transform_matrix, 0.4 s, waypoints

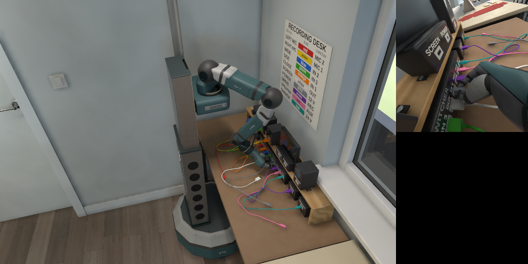R 331 -218 46, 84 1 -55, -16 -95 -27, 0, tips 14 40 123, 16 60 126, 7 45 62. Base. Camera -227 -1339 1219, 12 79 -60, 97 -21 -9
matrix: 0.522 -0.162 0.837 0.331 -0.315 -0.949 0.013 -0.218 0.793 -0.271 -0.546 0.046; gripper: 0.000; thumb: 0.014 0.040 0.123; index: 0.016 0.060 0.126; middle: 0.007 0.045 0.062
base: 0.000 0.000 0.000

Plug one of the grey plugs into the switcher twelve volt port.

matrix: 0.507 -0.163 0.847 0.336 -0.331 -0.943 0.017 -0.218 0.796 -0.289 -0.532 0.045; thumb: 0.018 0.064 0.113; index: 0.021 0.032 0.112; middle: 0.007 0.045 0.063
